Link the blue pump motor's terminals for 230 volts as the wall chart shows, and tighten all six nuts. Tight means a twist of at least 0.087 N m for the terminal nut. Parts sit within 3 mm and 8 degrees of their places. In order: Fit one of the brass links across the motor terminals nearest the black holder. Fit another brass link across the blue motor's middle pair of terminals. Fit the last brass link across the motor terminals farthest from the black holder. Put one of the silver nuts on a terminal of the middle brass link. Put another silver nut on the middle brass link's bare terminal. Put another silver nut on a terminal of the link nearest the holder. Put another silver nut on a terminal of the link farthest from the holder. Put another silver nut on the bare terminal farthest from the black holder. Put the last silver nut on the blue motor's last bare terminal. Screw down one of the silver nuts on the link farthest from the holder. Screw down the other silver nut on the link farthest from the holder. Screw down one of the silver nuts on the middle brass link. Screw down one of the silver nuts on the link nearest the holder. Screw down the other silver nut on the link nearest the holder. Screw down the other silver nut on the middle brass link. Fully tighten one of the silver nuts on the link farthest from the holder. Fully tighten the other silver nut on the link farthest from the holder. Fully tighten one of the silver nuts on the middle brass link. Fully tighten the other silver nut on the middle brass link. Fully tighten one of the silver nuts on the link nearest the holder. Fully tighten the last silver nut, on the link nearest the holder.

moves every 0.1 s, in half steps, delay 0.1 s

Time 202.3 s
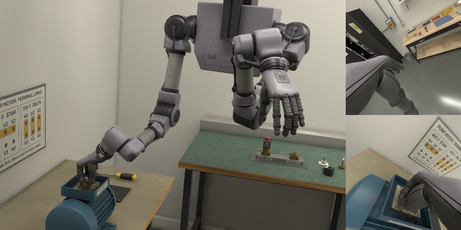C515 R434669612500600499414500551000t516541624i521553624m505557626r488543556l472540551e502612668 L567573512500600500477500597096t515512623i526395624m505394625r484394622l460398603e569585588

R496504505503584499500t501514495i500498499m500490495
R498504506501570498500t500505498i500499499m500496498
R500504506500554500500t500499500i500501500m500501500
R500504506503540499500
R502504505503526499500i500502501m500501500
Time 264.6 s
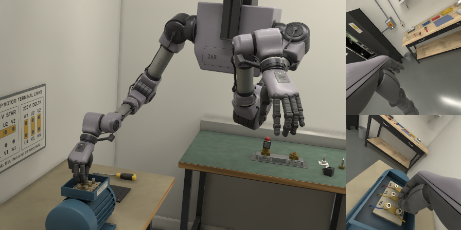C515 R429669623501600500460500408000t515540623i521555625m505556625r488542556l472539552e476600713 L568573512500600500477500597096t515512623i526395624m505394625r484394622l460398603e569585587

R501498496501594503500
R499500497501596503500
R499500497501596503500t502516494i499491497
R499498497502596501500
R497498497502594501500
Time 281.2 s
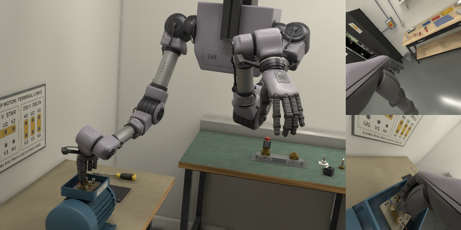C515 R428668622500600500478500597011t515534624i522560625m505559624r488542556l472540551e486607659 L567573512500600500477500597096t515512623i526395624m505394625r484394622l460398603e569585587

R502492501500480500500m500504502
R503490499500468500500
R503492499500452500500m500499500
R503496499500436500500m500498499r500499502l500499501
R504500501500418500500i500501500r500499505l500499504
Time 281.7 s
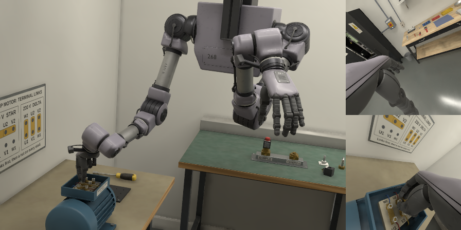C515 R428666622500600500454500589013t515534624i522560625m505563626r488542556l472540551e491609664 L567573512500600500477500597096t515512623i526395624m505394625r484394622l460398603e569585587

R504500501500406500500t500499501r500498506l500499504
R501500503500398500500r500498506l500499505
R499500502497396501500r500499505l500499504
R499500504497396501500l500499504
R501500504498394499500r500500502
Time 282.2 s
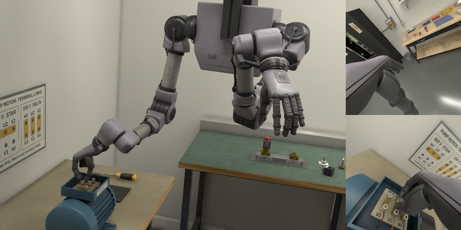C515 R429666622501600501402500522013t515533625i522561625m505561626r489540564l473538557e499613685 L568573512500600500477500597096t515512623i526395624m505394625r484394622l460398603e569585587

R499500502498396499500
R499498502498394499500r500500501
R497498501498396499500
R497498501496398499500
R497500501497400497500
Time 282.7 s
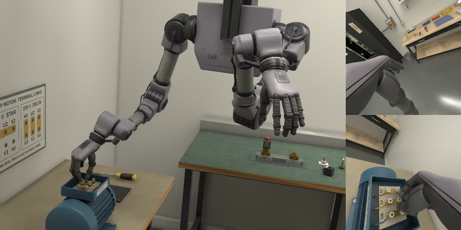C515 R429666623500600501428501430014t515533625i522561625m505561626r489540566l473537560e488606709 L568573512500600500477500597096t515512623i526395624m505394625r484394622l460398603e569585587

R496500501499398497500
R494498500499400497500
R496498499499400497500
R496498499499398497500
R497496497499396497500
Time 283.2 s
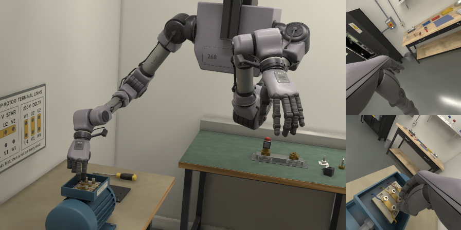C515 R428667624499600501513501401013t515533625i522561625m505561626r489540566l473537560e465594713 L567573512500600500477500597096t515512623i526395624m505394625r484394622l460398603e569585587

R498496495499402496500
R501498496501414496500
R503500497501430496500
R501504498501448498500
R500508500503464499500
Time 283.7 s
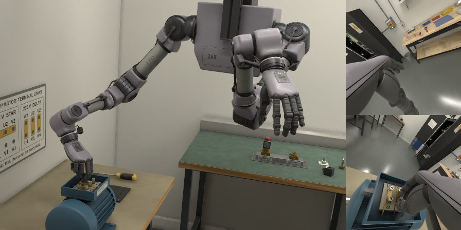C515 R428667623499600499582500443013t515533625i522561625m505561626r489540566l473537560e458595692 L567573512500600500477500597096t515512623i526395624m505394625r484394622l460398603e569585588

R500510500503474499500
R500508500501484498500t500504500i500498501m500496500
R500506500t500506500i500496501m500495500
Ri500495500m500494500
Rt500506500i499493500m500494500
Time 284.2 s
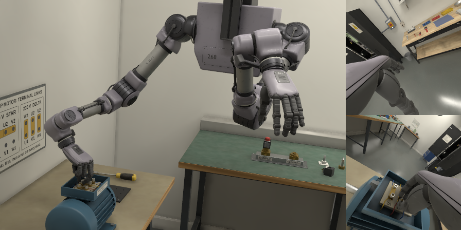C515 R428669623501600499593499463008t515535625i522559626m505558626r489540566l473537560e459597682 L567573512500600500477500597096t515512623i526395624m505394625r484394622l460398603e569585588

R500500500t500502499i500495499m500499499
Rt501509497i500494498m500497498r500500499l500500499
R500500500502506501500t502517493i499492496m500494496r500500497l500500497
R500500500502514501500t502519493i499492496m500492496
R500500500499528502500t502514495i500494498m500493497r500500497
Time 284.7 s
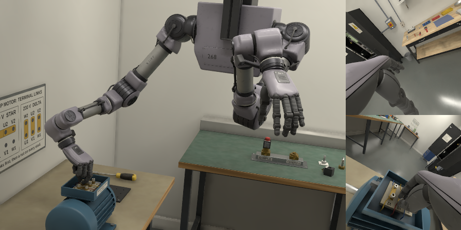C515 R428669623500600500592500461002t515538624i521555626m505556625r489540565l473538558e459597683 L567573512500600500477500597096t515512623i526395624m505394625r484394622l460398603e569585587

R501500503498542499500i499494497m500494497r500500497l500500498
R501500503498560499500i499493497l500500498
R501500503500576500500t502514495i499492497m500493497r500500497l500500498
R503500503500588500500t502516494i499491497m500492496r500501497l500500498
R504500501500596500500t502518493i499490497m500491496l500501498
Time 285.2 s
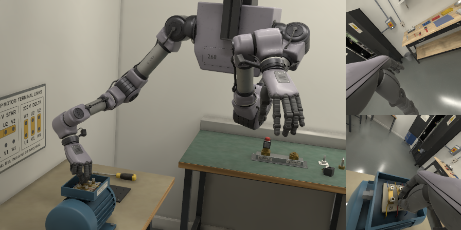C515 R429669623500600500565500424001t515540624i521556625m505555625r489540560l473538555e459595698 L568573512500600500477500597096t515512623i526395624m505394625r484394622l460398603e569585587

R504500501499598502500i499490496m500491495r500501498l500501498
R503500499499598502500i499489496m500490495r500501498l500501498
R503500499497596501500
R503500499497596501500
R501500496499596502500r500501499l500501499
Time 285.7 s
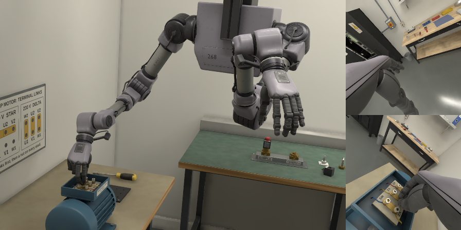C515 R429669623501600500481501402000t515540624i521556626m505555625r488542557l473539552e473598713 L568573512500600500477500597096t515512623i526395624m505394625r484394622l460398603e569585587

R501500496501596503500
R501498496501596503500
R499498497501598503500
R499500497502598501500
R497500497502596501500
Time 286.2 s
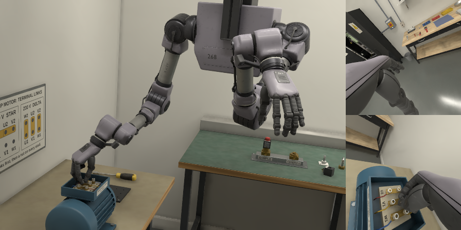C515 R430669623501600500411500454000t515540624i521555626m505555625r488543556l472540551e494609703 L568573512500600500477500597096t515512623i526395624m505394625r484394622l460398603e569585588

R497498497501596503500
R497498497501596503500
R496498499502598501500
R496498499502596501500
R496498501502594501500
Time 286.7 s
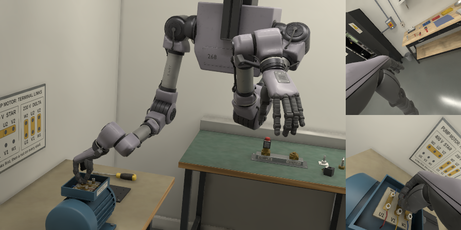C515 R429669622500600499409501541000t515540624i521555626m505555625r488543556l472540551e498613679 L568573512500600500477500597096t515512623i526395624m505394625r484394622l460398603e569585588

R496498501503590499500
R495498502503578499500t501509497i500495498m500496498
R497498503503564499500t500501500i500501500m500500501
R499498504502548501500t500499500m500501500
R499498504500534500500
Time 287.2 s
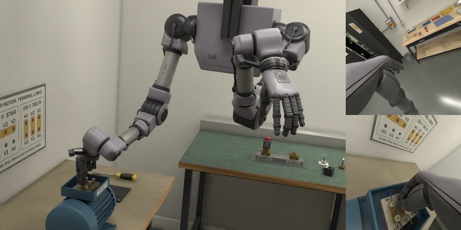C515 R428669622500600500462500592002t515538624i521555625m505555625r488543556l472540551e489609661 L568573512500600500477500597096t515512623i526395624m505394625r484394622l460398603e569585588

R501500503501520498500t501501499i500501500m500501499
R501502503t501501499i500502500m500502500
Rt501498499i501506500m500506500
Rt500496499m500507500r500498505l500499504
Rt500496500i500503500m500508501r500499505
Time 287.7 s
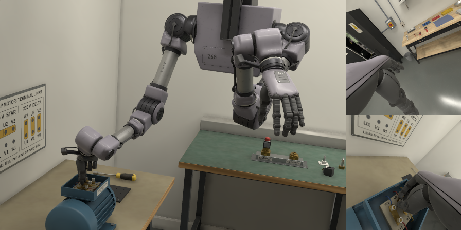C515 R428669622500600500478500598007t515536624i521558625m505556624r488543556l472540551e486607658 L567573512500600500477500597096t515512623i526395624m505394625r484394622l460398603e569585587

Rt500498501m500508502r500499505l500499505
Rr500499505l500499505
Rm500507503r500499505
Rm500507503
Rl500500501
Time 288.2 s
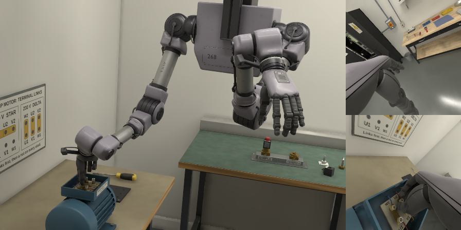C515 R428669622500600500478500598013t515532625i522561625m505560624r489540564l473538558e486607658 L567573512500600500477500597096t515512623i526395624m505394625r484394622l460398603e569585587

R502500505500496500500m500507503r500500501
R502496505500492500500m500507503
R505492504500482500500m500507503
R504490501500472500500m500506502
R504492501500458500500
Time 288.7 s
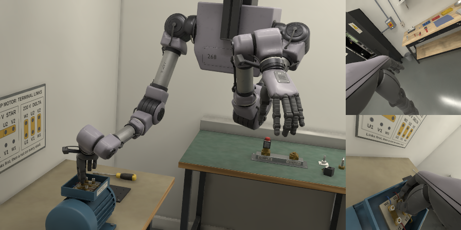C515 R428667622500600500471500596015t515532625i522561625m505564626r489540566l473538559e487608660 L567573512500600500477500597096t515512623i526395624m505394625r484394622l460398603e569585587

R504496501500442500500m500503501
R504498501500426500500m500497499
R502500501500414500500m500494498
R502500501500404500500
R502500501498400499500
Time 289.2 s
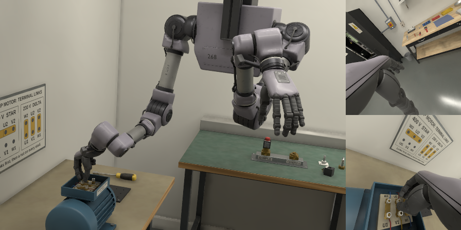C515 R429666622501600500423500564015t515532625i522561625m505564626r489540566l473538559e496612673 L568573512500600500477500597096t515512623i526395624m505394625r484394622l460398603e569585587

R501500503497400501500
R499498504497402501500
R499498502498400499500
R499500502498400499500
R499500502498400499500
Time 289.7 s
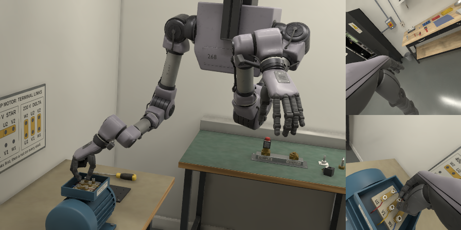C515 R429666623500600501403501475014t515532625i522561625m505561625r489540566l473538559e497611698 L568573512500600500477500597096t515512623i526395624m505394625r484394622l460398603e569585587

R497500501498398499500
R496498501498398499500
R497498501496402499500
R497498501499400497500
R496498501499400497500
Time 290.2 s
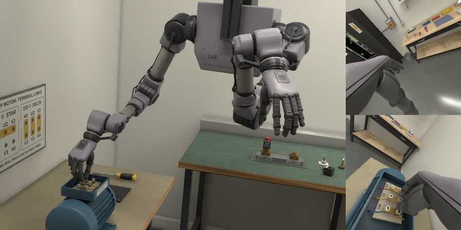C515 R429666623499600501462500408014t515532625i522561625m505561625r489540566l473538559e478600714 L568573512500600500477500597096t515512623i526395624m505394625r484394622l460398603e569585587

R494498498499398497500
R496498499499400497500
R497496497499400496500
R499496497501398496500
R499496496501404498500
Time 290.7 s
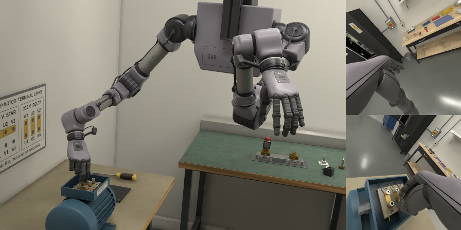C515 R428667624499600500551501414014t515533625i522561625m505561625r489540566l473538559e459593705 L567573512500600500477500597096t515512623i526395624m505394625r484394622l460398603e569585588

R501498496501416498500
R501502498501428498500
R501504498503446499500
R502506501503462499500
R502510501503474499500
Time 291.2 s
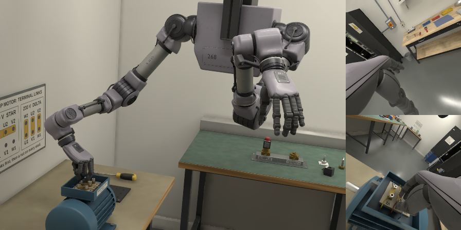C515 R428667623499600499595500470014t515533625i522561625m505561625r489540566l473538559e459597682 L567573512500600500477500597096t515512623i526395624m505394625r484394622l460398603e569585588

R500510500503484499500t500504500i500496500m500497500
R500506500t500506500i499494500m500495500
R500504500500498500500
Rt500506500i499494500m500495500
Rt500503499i500497499m500499500
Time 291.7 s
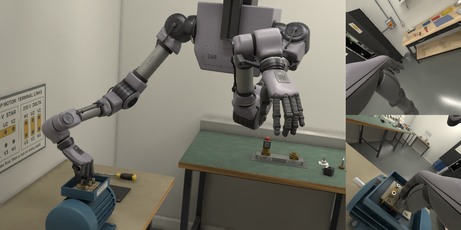C515 R428669623500600500599500483005t515537625i521557626m505557625r489540566l473538559e459597675 L567573512500600500477500597096t515512623i526395624m505394625r484394622l460398603e569585587

R502502501502502501500t501511496i500494498m500496498r500500498l500500499
R502502501500506500500t502518493i499491496m500493496r500500497l500500497
R501502503500514500500t502518493m500493496
R501502503500524500500t502519492i499491496m500493496r500500497
R501500503500540500500m500492496r500500497l500500498
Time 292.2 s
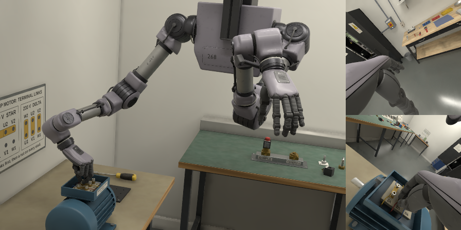C515 R428669623500600500598500479001t515539624i521554625m505556625r489540563l473538557e459597677 L567573512500600500477500597096t515512623i526395624m505394625r484394622l460398603e569585587

R501500503500556500500l500500498
R503502503500572500500r500500497l500500498
R503502503500584500500l500501498
R503500503500592500500
R504500501500594500500r500501498l500501498
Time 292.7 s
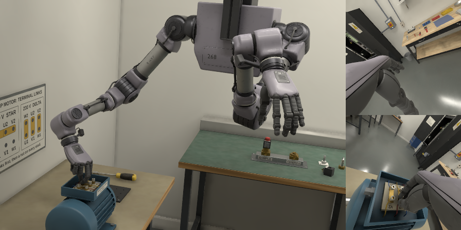C515 R428669623499600500572501430000t515540624i521555625m505556625r489540559l473538554e459596696 L567573512500600500477500597096t515512623i526395624m505394625r484394622l460398603e569585587

R504502501500594500500
R504502501498596499500
R503500499498594499500i499490496r500501498l500501499
R503500499500594500500
R503500497499594502500
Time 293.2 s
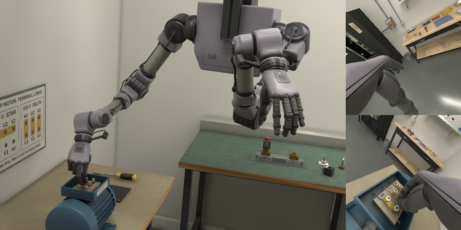C515 R429669623500600501492501400000t515541624i521555625m505557625r488541557l472539552e470597713 L568573512500600500477500597096t515512623i526395624m505394625r484394622l460398603e569585587

R501500496499594502500t503516494m500490495r500501500l500501499
R501500498499596502500
R499500497499596502500
R499500497500596500500
R499500497500596500500
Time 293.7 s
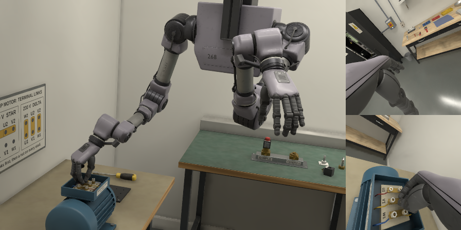C515 R430669623500600500419500441000t516540624i521555625m505556625r488543556l472541551e492608706 L568573512500600500477500597096t515512623i526395624m505394625r484394622l460398603e569585587

R499500497502594501500
R497500497502594501500
R496500499502594501500t501517493m500492496
R496500499499596502500
R496500499499596502500
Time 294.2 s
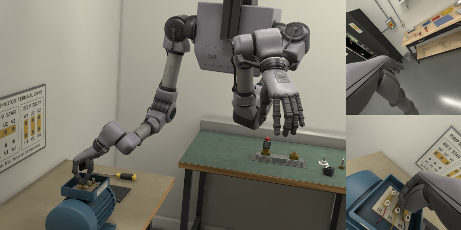C515 R429669622501600500403501525000t516540624i521555625m505555624r488543556l472541551e499613684 L568573512500600500477500597096t515512623i526395624m505394625r484394622l460398603e569585588

R496500501502590501500
R496498501503586499500
R497498503500576500500t500510496i500494498m500496498
R497498503500564500500t500501500i500499500m500499500
R497500503500548500500t500499500i500501500m500501500
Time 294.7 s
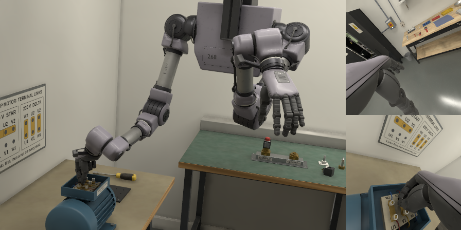C515 R429669622500600500452500588001t516539624i521555625m505555624r488543556l472541551e491610663 L567573512500600500477500597096t515512623i526395624m505394625r484394622l460398603e569585588

R499500504501530498500
R501502503501516498500i500502500m500501500
R501502503500508500500t501501499i500502500m500502500
Rt501498499i500504500m500505500
Rm500506500
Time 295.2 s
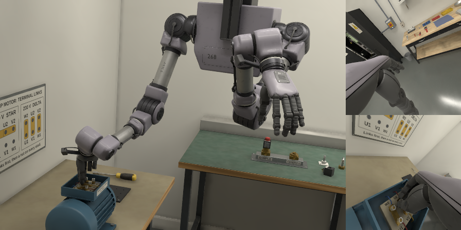C515 R428669622500600500478500597005t515536625i521557625m505556624r488543556l472541551e486607658 L567573512500600500477500597096t515512623i526395624m505394625r484394622l460398603e569585587

hold
Rm500507502
hold
Rm500507502
Rm500507503
hold
R501500503500498500500
R503496503500492500500m500507503
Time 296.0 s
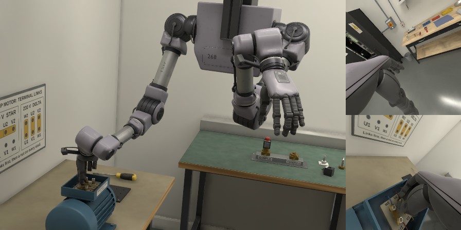C515 R428669622500600500478500597011t516534624i522560625m505559623r488543556l472541551e486607658 L567572512500600500477500597096t515512623i526395624m505394625r484394622l460398603e569585587

R503492503500482500500
R503490503500472500500
R504492501500460500500m500502501
R504494499500444500500
R503498499498430499500m500497499r500499503l500499503
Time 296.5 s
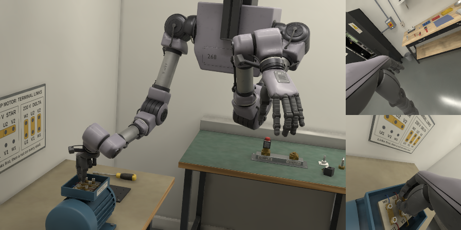C515 R429666623500600500453500588013t516534624i522560625m505565626r488543556l472541551e490609663 L567573512500600500477500597096t515512623i526395624m505394625r484394622l460398603e569585587

R502500501498416499500t499499500i500501500m500496499r500499505l500499504
R501500503500404500500m500496499r500499505l500499504
R501500503499402502500t499499501m500498500r500499505l500499504
R499498502499400502500r500499505l500499504
R501500503498400499500r500499504l500499504
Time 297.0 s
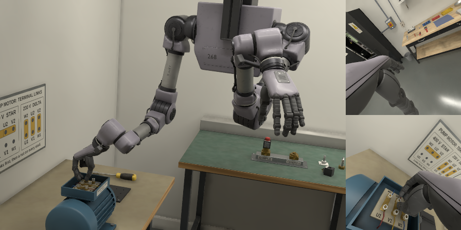C515 R429666623500600501403500525013t515533624i522561625m505561625r489541563l473539556e499613682 L568573512500600500477500597096t515512623i526395624m505394625r484394622l460398603e569585587

R499500502498402499500l500499503
R499500502498400499500
R499498502498400499500
R497498501498400499500
R497498501496402499500
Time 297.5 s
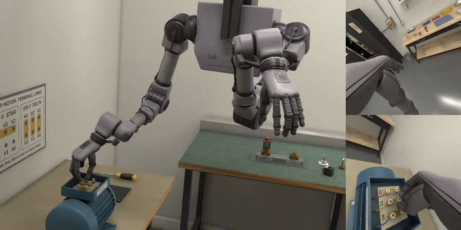C515 R429666623500600501422501437013t515533625i522561625m505561625r489540566l473538560e492608706 L568573512500600500477500597096t515512623i526395624m505394625r484394622l460398603e569585587

R497500501496400499500
R496498501499400497500
R496498501499400497500
R496498499499400497500
R496498499499400497500
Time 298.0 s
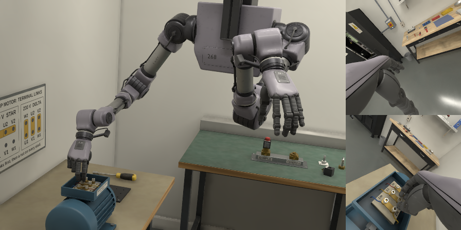C515 R429667624499600501504501400013t515533625i522561625m505561625r489540566l473538560e469596715 L567573512500600500477500597096t515512623i526395624m505394625r484394622l460398603e569585587

R498496495499406497500
R499496496499414497500
R501500498501430496500
R501504498501446496500
R501508498501460498500
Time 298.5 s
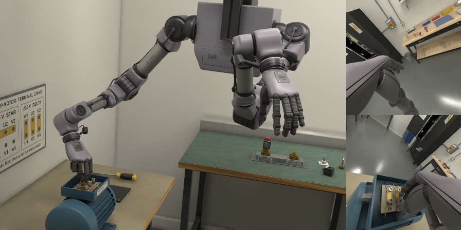C515 R428667623499600500572500431013t515533625i522561625m505561625r489540566l473538560e458594699 L567573512500600500477500597096t515512623i526395624m505394625r484394622l460398603e569585588

R500510500503472499500
R500510500503484499500t500504500i500498500m500497500
R500506500500492500500t500506500i500496500m500495500
R502506501t500506500i500496500m500495500
R500502500t500506500i500495500m500495500
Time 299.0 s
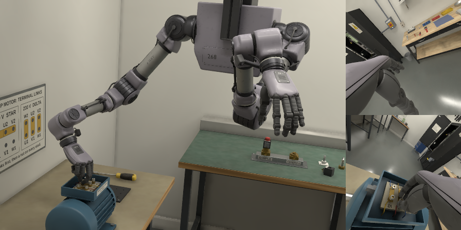C515 R429669623500600500584500446007t515537625i521559625m505558626r489540566l473538560e459596689 L567573512500600500477500597096t515512623i526395624m505394625r484394622l460398603e569585588

Rt500501499i500495500m500500499
R500500500500502500500i500497500
R500502500500506500500t500510497i500497499m500495498l500500499
R500500500500512500500t501517495i500495497m500492497r500500497l500500497
R499500502500522500500t501518494i500494497m500491497
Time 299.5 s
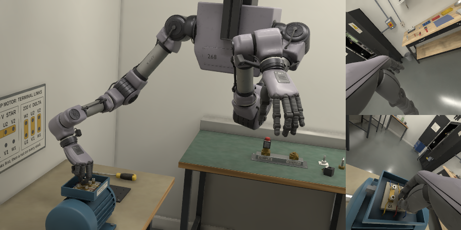C515 R429669623500600500582500443003t515538625i521556626m505557625r489540566l473538559e459596690 L568573512500600500477500597096t515512623i526395624m505394625r484394622l460398603e569585587

R500500500500536500500r500500497
R500500500500552500500t501515495m500491496r500500497l500500498
R502500501500570500500l500500498
R502500501500584500500m500490495r500500497l500500498
R502502501500588500500t501517494i499493498m500489495r500501497l500500498
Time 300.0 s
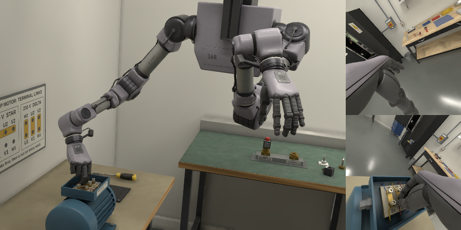C515 R429669624500600501547500412000t516541625i521554625m505557626r489541561l473538555e460595702 L568573512500600500477500597096t515512623i526395624m505394625r484394622l460398603e569585587

R500502500499592502500t501518492i499493497m500487494l500501498
R500502500499590502500t500519492r500501497l500501498
R501500498499592502500r500501498l500501498
R499500497500592500500m500488495r500501498l500501498
R499502497500592500500
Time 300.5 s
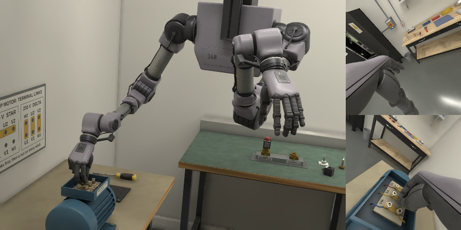C515 R430669623501600500464500407000t516542624i521552623m505558626r488542556l473539552e476600714 L568573512500600500477500597096t515512623i526395624m505394625r484394622l460398603e569585587

R498502499501592503500i500497499m500487494l500501499
R496502499502594501500m500485492
R496502499502594501500
R496502501504592501500
R496502501504592501500t499517493m500486493
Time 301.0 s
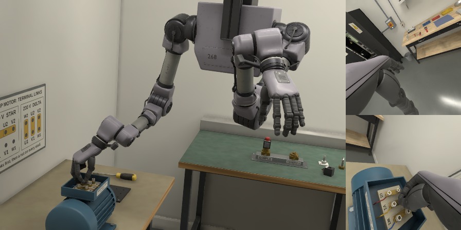C515 R430669622500600499406500466000t517542624i521551623m505558626r488543556l472540551e495610702 L568573512500600500477500597096t515512623i526395624m505394625r484394622l460398603e569585588

R496502501502594501500
R495502502502594501500
R495502502503590499500
R497502503503592499500t498518493i500499500m500485492
R496502505503592499500
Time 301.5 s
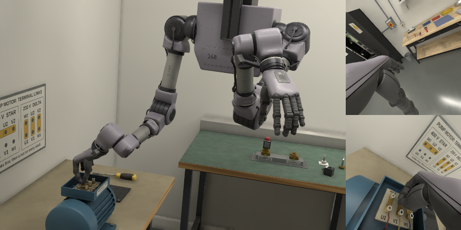C515 R429669621500600499413500549000t516542624i521551623m505557626r488543556l472540551e498613679 L568572512500600500477500597096t515512623i526395624m505394625r484394622l460398603e569585588

R498502506503586499500
R498502506500576500500t499511496m500491496
R500502506500560500500t500502499i500501500m500498499
R502500507501548498500t501500500m500501500
R502502505501534498500t500500499i500502500
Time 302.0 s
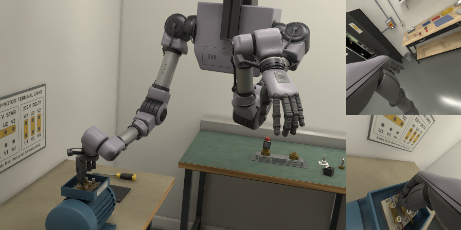C515 R428669622499600499465500594000t516539625i521550623m505557626r488543556l472540551e489609661 L567572512500600500477500597096t515512623i526395624m505394625r484394622l460398603e569585588

R502504505501520498500t500501499i500503500m500502500
R503504503t500501499m500502500
Rt500499500i500505501m500506501
Rt500495499i501507501m500508500r500499504l500499503
Rt499494500i501506502r500499505l500499504
